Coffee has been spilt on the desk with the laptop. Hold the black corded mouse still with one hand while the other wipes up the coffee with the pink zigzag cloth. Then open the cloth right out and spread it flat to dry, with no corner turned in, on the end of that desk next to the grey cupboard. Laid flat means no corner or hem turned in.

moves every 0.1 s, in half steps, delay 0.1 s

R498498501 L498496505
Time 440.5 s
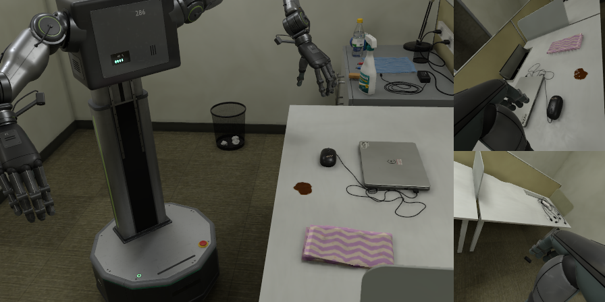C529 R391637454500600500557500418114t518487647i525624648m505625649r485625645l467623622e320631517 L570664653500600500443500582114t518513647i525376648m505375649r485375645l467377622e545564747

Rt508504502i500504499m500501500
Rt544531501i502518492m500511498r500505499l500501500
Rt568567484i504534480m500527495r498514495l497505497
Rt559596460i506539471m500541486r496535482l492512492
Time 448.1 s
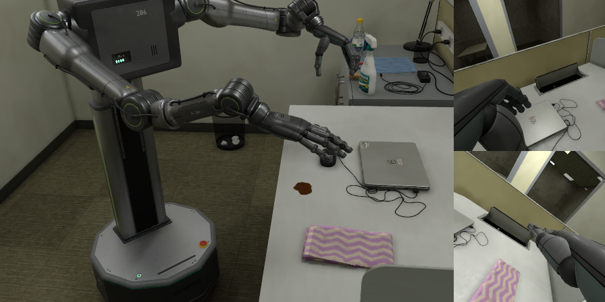C529 R542656508525597494593474476031t566623589i531666621m505679624r480666623l457636612e432633555 L584636617496593462403505522089t518498648i525390649m505391649r485389645l468392629e556619723

hold
R496498502 L496500502
R496504502e504498498 L496506502e500516496
R496516502e504510498 L496516502e499526494
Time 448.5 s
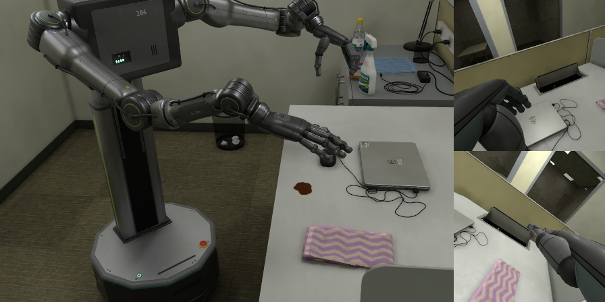C529 R542656508525597494593474476031t566623589i531666621m505679624r480666623l457636612e432633555 L584636617496593463403505522089t518498648i525390649m505391649r485389645l468392629e556619723

R496528502e504522498 L498528501e499540494
R498540501e504534498 L498540501e499550494
R498550501e504542498 L498550501e498562495
R496562502e502548499 L496560502e496570495
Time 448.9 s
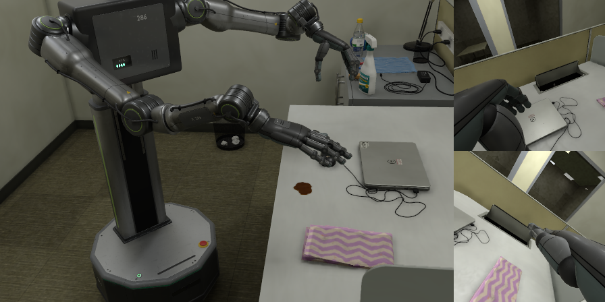C529 R542662508525597494593474476031t566623589i531666621m505679624r480666623l457636612e432637555 L584641617496593463403505522089t518498648i525390649m505391649r485389645l468392629e555624723

R496558502e502548499 L496558502e496568495
R496554502e502546499 L496554500e498564495
R496548502e504544498 L496548500e499562494
R496550502e504544498 L496548502e499560494
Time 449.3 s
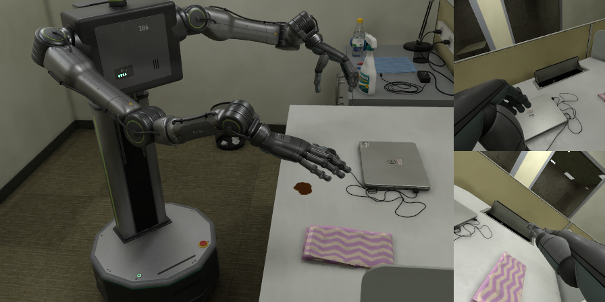C529 R542672508525597494593474476031t566623589i531666621m505679624r480666623l457636612e432647555 L584651617496593462403505522089t518498648i525390649m505391649r485389645l468392629e555634724

R496548502e504544498 L498548501e500558496
R496550502e504544498 L498550501e500560496
R496548502e503544497 L498548501e499560494
R496548502e503544497 L496546502e500558496
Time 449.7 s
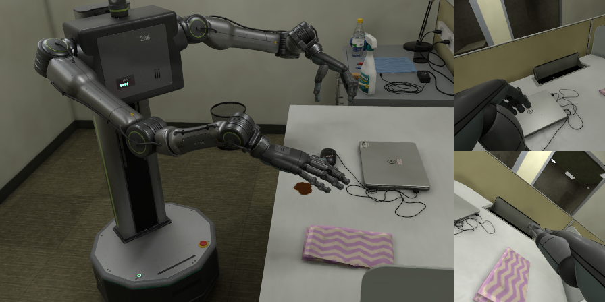C529 R542681508525597494593474476031t566623589i531666621m505679624r480666623l457636612e432655555 L584660617496593462403505522089t518498648i525390649m505391649r485389645l468392629e555643724

R496550502e503546497 L496548502e500560496
R496552500e503546497 L496550502e500562496
R496550500e503546497 L498550501e499562494
R496550500e503546497 L498550501e499562494
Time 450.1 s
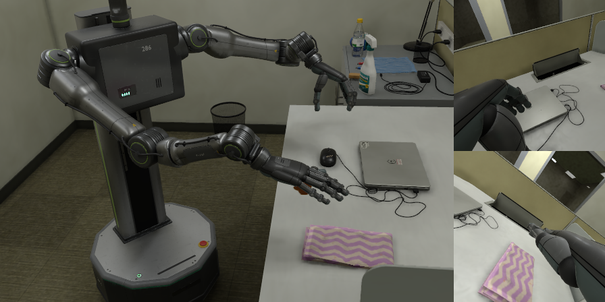C529 R542690508525597494594474476031t566623589i531666621m505679624r480666623l457636612e432664555 L583669617496593462403505522089t518498648i525390649m505391649r485389645l468392629e555651724

R496550502e504546498 L498550501e499562494
R496550502e504546498 L496550502e498562496
R496548502e504544498 L496550502e500560496
R496550502e504544498 L496550502e498560496
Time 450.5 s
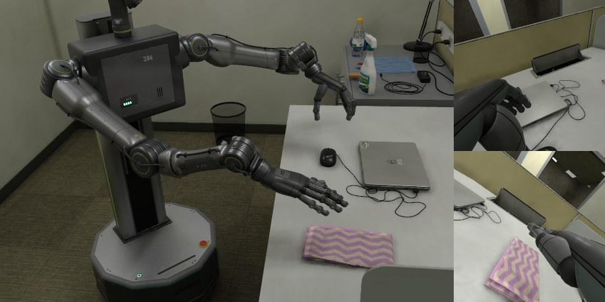C529 R542699508525597494593474476031t566623589i531666621m505679624r480666623l457636612e432673555 L584678617496593462403505522089t518498648i525390649m505391649r485389645l468392629e555660723

R496546502e504542498 L496546502e499558494
R498546501e504542498 L497544499e499556494
R498546501e504542498 L497546499e499558494
R498546501e504544498 L498546501e500558496
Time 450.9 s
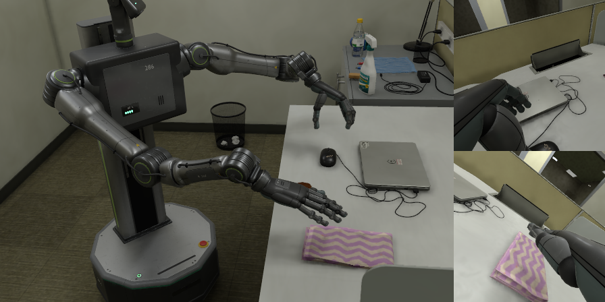C529 R542707508525597494593474476031t566623589i531666621m505679624r480666623l457636612e432682555 L583686617496593462403505522089t518498648i525390649m505391649r485389645l468392629e555669723

R496542502e503544497 L498544501e500554496
R496534502e505540496 L496534502e503544497
R496520502e504524494 L496520502
L496508502
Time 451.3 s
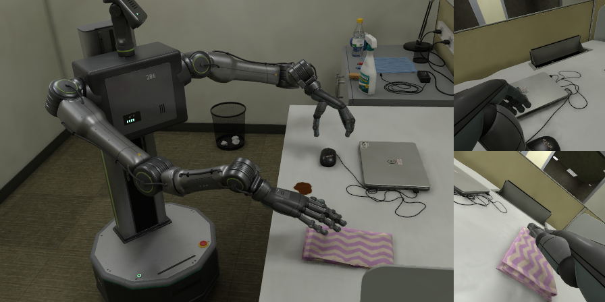C529 R542714508525597494594474476031t566623589i531666621m505679624r480666623l457636612e432690555 L584694617496593462403505522089t518498648i525390649m505391649r485389645l468392629e555677723

hold
hold
hold
R510510502
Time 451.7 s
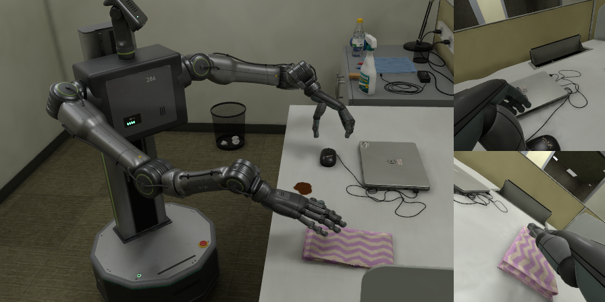C529 R542715508525597494593474476031t566623589i531666621m505679624r480666623l457636612e432692554 L583694617496593462403505522089t518498648i525390649m505391649r485389645l468392629e556678723

R523520503
R540530507498498501500
R549538507
R540540507
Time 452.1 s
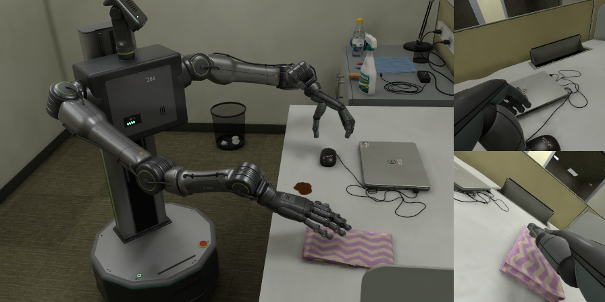C529 R547719508525597494594475476031t566623589i531666621m505679624r480666623l457636612e434689555 L584695617496593463403505522089t518498648i525390649m505391649r485389645l468392629e556678723

R522540506
R506530504
hold
hold
